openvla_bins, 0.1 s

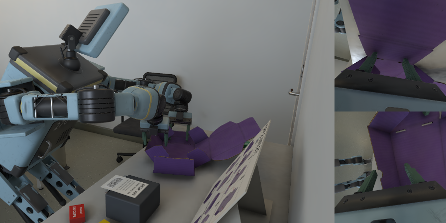R -49 129 1160, 1 80 60, 99 6 -9, 77. L 52 124 1297, -10 96 -27, 99 7 -12, 70. Base. Camera 510, 4 -96 -29

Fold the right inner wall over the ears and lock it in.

132 131 129 128 128 128 138 128 128 128 128 128 128 163 128 128 128
